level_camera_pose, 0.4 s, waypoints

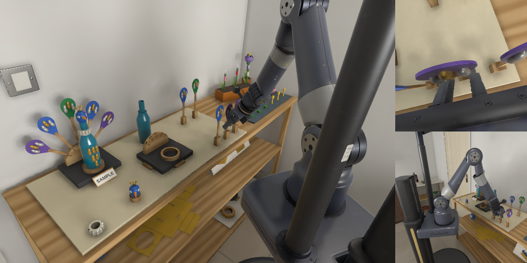R 144 544 943, -42 83 36, 65 0 76, 28. Base. Camera 625, 1 52 85, 100 -2 0
R536636486458583536565500576028 B500500500

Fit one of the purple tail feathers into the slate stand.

R536636485
